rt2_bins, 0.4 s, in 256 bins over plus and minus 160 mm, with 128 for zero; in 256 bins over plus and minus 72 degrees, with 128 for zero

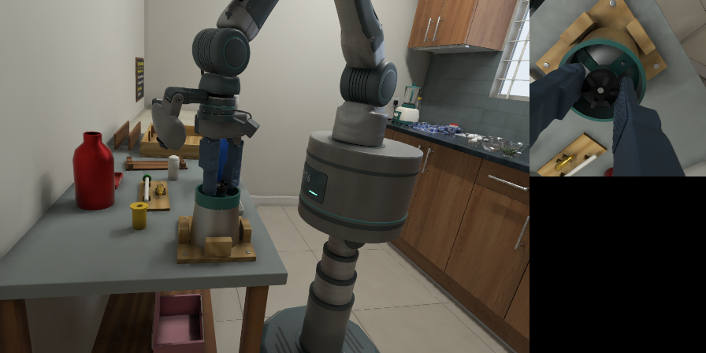R 516 231 949, 0 -1 -100, 87 49 0, 34. Base. Camera 633 806 1171, -35 -89 -31, -94 33 12

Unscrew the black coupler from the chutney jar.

0 119 134 128 128 128 213 188 128 128 128
